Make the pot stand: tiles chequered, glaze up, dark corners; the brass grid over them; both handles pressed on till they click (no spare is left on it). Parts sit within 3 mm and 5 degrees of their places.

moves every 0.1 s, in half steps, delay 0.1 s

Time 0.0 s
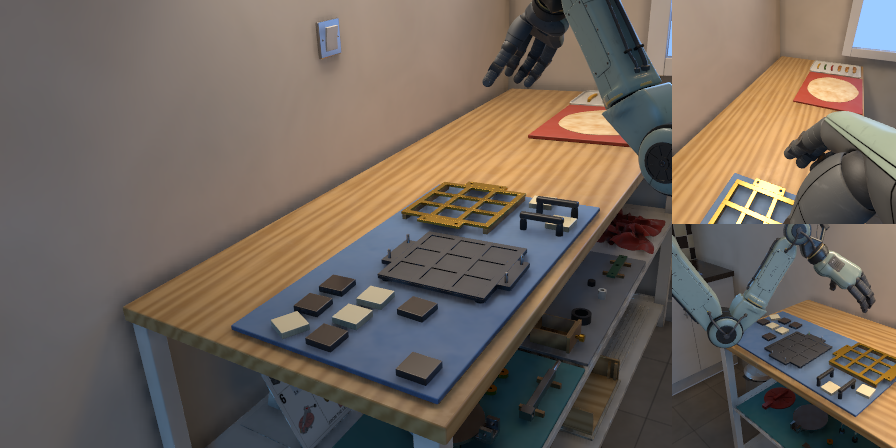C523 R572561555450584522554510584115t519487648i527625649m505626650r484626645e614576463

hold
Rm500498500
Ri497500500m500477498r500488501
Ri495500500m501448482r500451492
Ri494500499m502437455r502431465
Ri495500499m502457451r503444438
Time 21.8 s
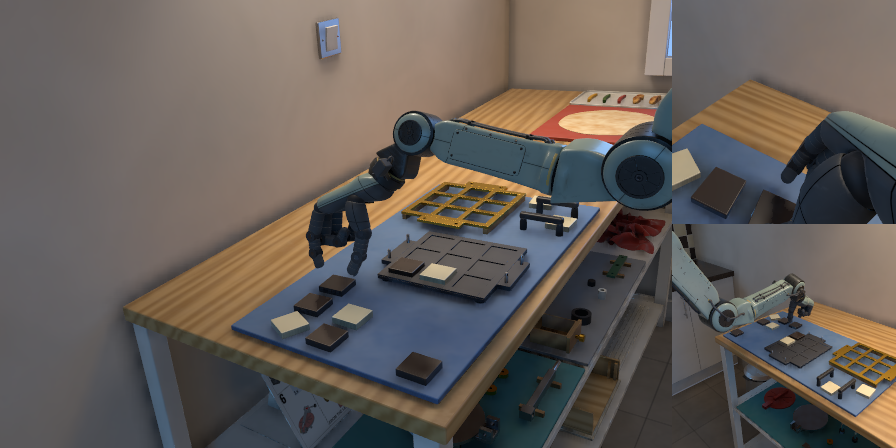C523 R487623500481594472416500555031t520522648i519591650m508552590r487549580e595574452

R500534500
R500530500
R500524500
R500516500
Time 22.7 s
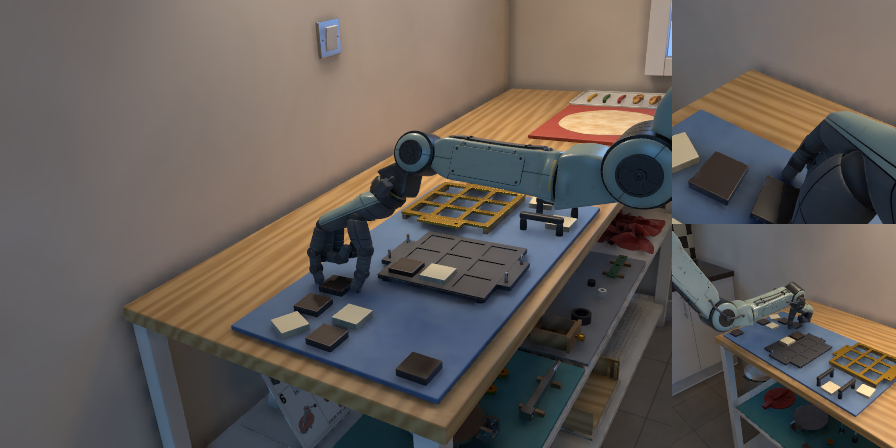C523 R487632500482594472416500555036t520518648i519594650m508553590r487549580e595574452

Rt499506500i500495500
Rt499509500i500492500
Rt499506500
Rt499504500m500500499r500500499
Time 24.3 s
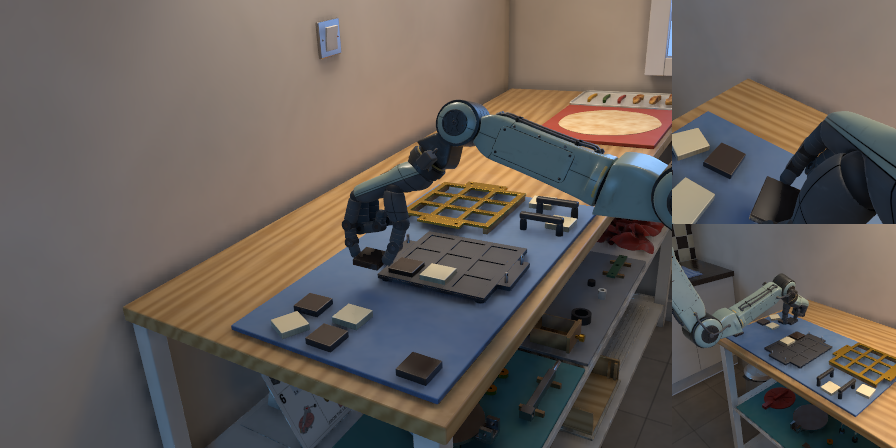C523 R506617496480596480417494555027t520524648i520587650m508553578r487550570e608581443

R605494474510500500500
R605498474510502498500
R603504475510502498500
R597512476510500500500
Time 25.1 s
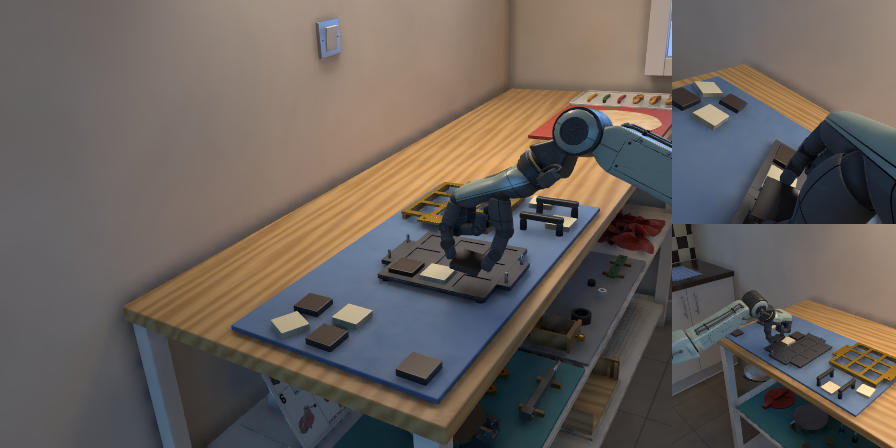C523 R543620488479598494418485555027t520524648i520587650m508553578r487550570e639587417

hold
R500500500
hold
R500510498502502498500
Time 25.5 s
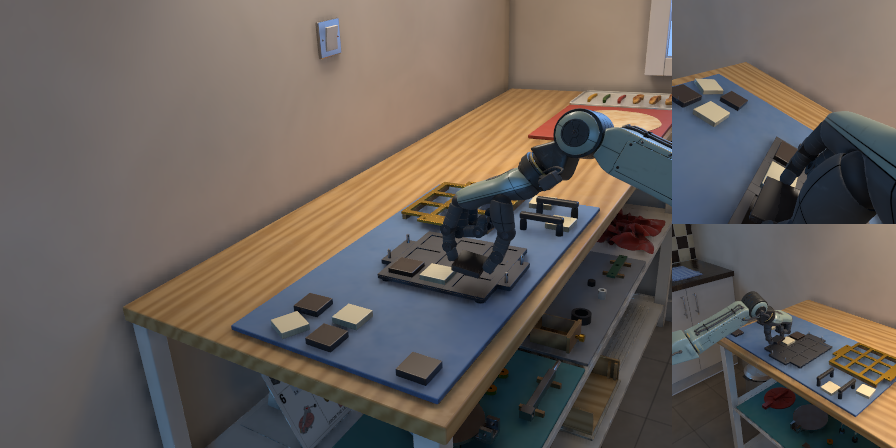C523 R543621488479598494418486555027t520524648i520587650m508553578r487550570e640587417

R500522498
R500524498500502500500
R498520500
R498516500
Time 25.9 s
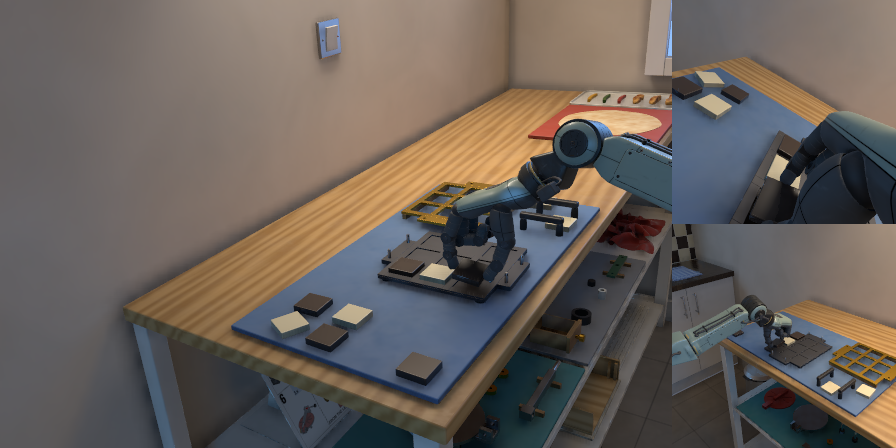C523 R543625488480598495418486556027t520524648i520587650m508553578r487550570e641587416

R500510500
R502506500
hold
R500500498
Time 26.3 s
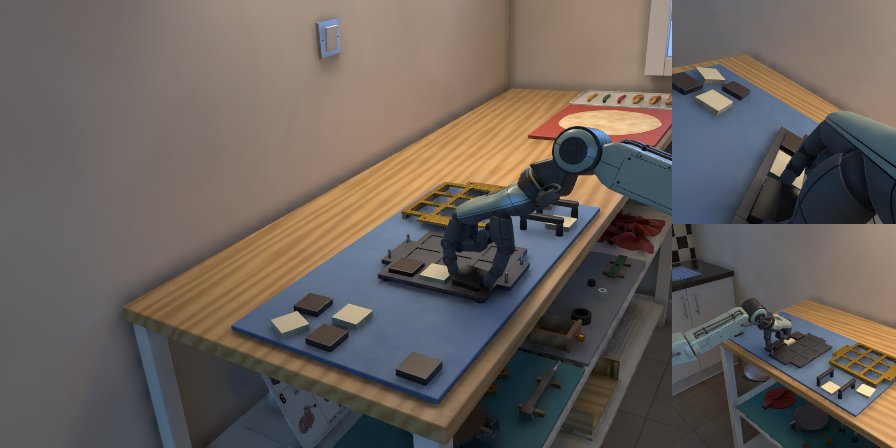C523 R543627488480598495418486556027t520524648i520587650m508553578r487550570e641587416

R501498496
R501498494
R501500494
Rt502506500r500501500
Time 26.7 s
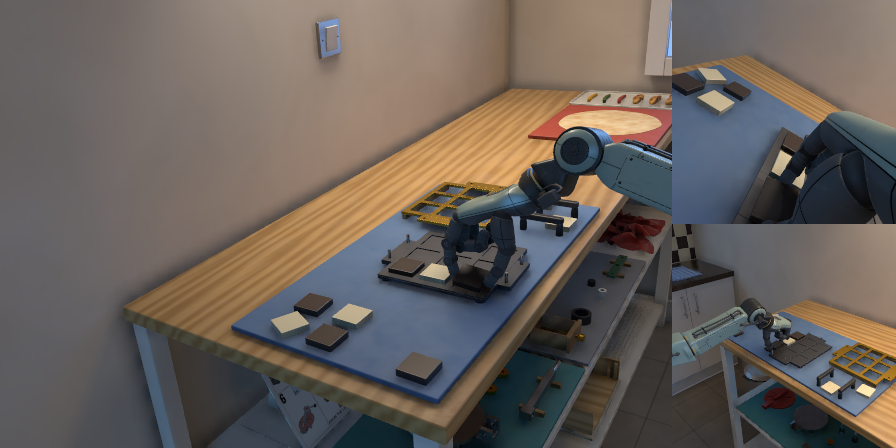C523 R543627487480598495418486556027t520524648i520587650m508553578r487550570e641587415

hold
hold
hold
R498504500489500498500t501503500i500497500
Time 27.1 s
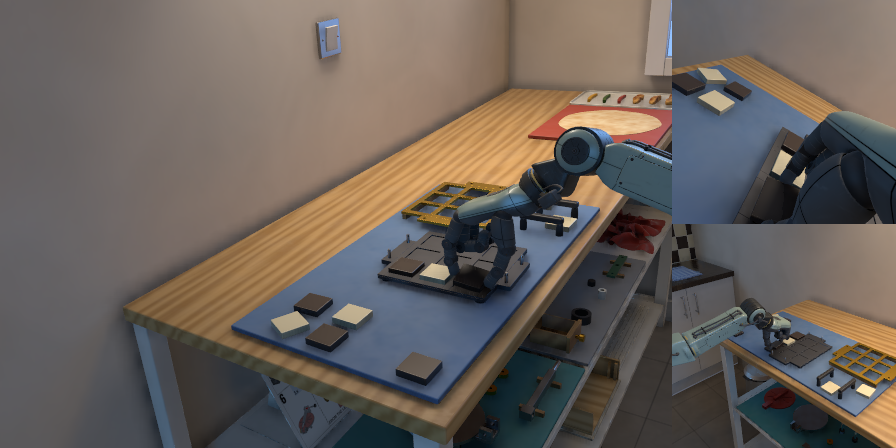C523 R544627487480598495418486556027t520524649i520587650m508553578r487551570e642587415

R499506504481502498500t500501500i500499500
R499506504485502497500t500499500i501500500
R500500502
R500486500t500498500i500502500
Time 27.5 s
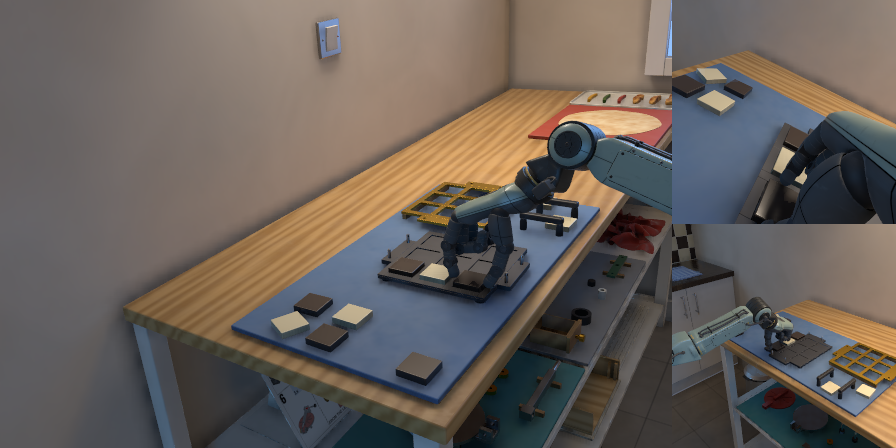C523 R544627487482597485419493558026t520525649i520587650m508553578r487551570e639587418

R494472499t500497500m500500501r500499501
R472466493498500500500i500502500m500499506r500498505
R448470486496500501500m500500507r500499506
R427478480496500501500t500499500i500501500m500500507r500499507
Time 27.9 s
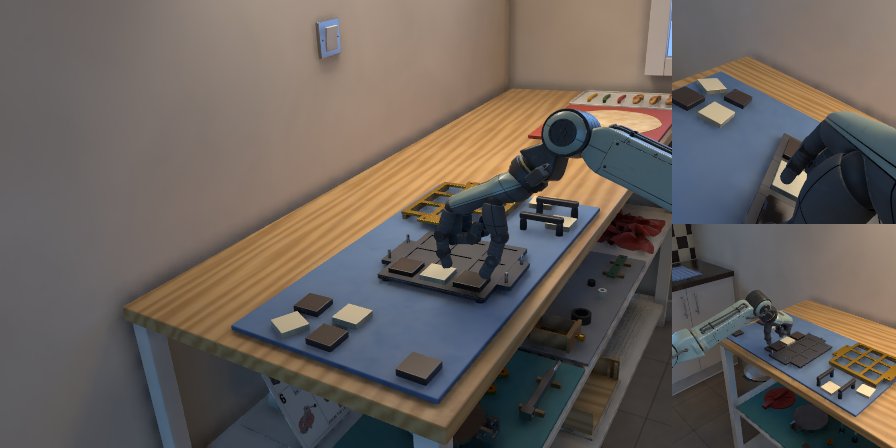C523 R540622486481597485419493558030t520522649i520590650m508552582r487549573e637587420

R412486477494502501500m499500505
R407490476492502502500r500499503
R409494476494500501500m500500502r500500502
R409500476494500501500
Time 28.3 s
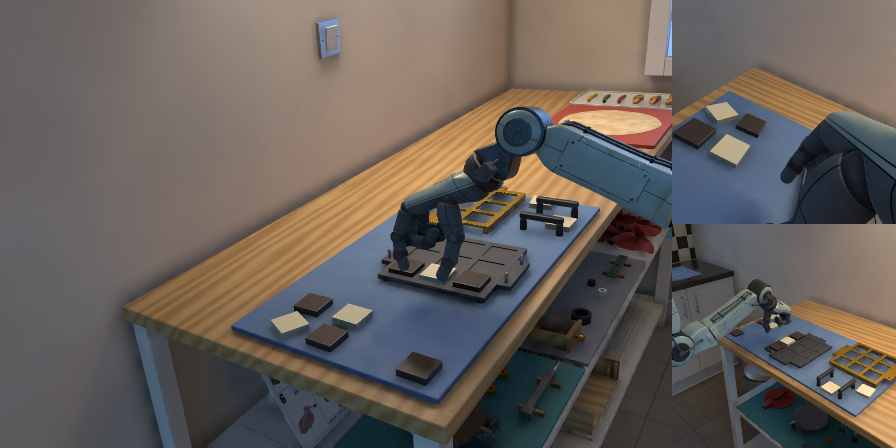C523 R520619480481596480419496559031t520521649i520590650m508552588r487548579e627587428

R409504476494502501500
R412508477494502501500
R420512480494500501500
R440518486496500503500
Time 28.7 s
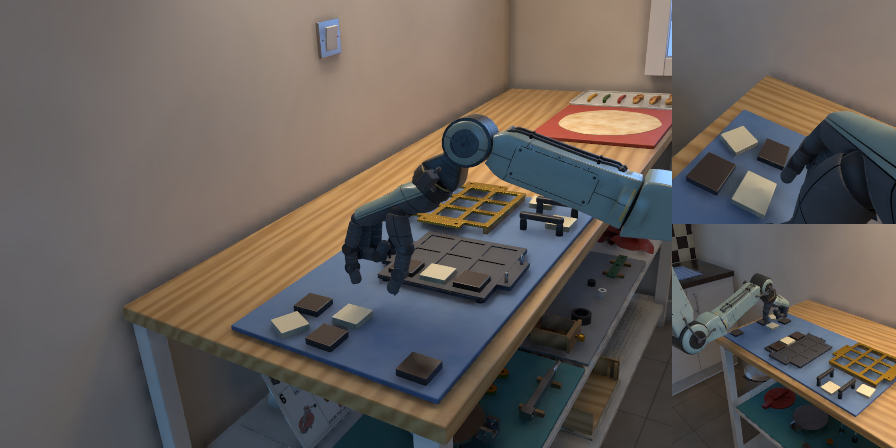C523 R501620475481595476420499559031t520521649i520590650m508552589r487549580e614584433

R461520490496502503500
R483512495
hold
hold
